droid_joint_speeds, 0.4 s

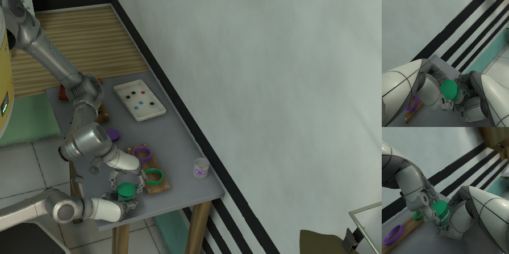R joints -18 12 -34 111 -24 -23 100, 474 -71 824, 44 77 -46, 87 -50 0, 30, tips 13 17 134, 15 77 135, 7 49 68, -11 47 60. L joints 36 12 -75 112 0 -106 88, 473 -64 862, 0 0 -100, -100 -7 0, 48, tips 13 -16 134, 26 -81 135, 6 -80 135, -11 -46 60. Torso joints 788. Camera 454 -1177 2162, 12 73 -67, 99 -6 12

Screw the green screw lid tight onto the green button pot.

[0.00, 0.00, 0.00, 0.00, 0.00, 0.00, 0.00, 0.85, 0.000, 0.000, 0.000, 0.000, 0.000, 0.000, 0.000, 0.000, 0.000, 0.000, 0.000, 0.000, 0.24, 0.52, -0.16, 0.27, 0.45, 1.08, -0.93, 0.68, 0.000, 0.000, 0.000, 0.000, 0.000, 0.000, 0.000, 0.000, 0.000, 0.000, 0.000, 0.000, -0.001]
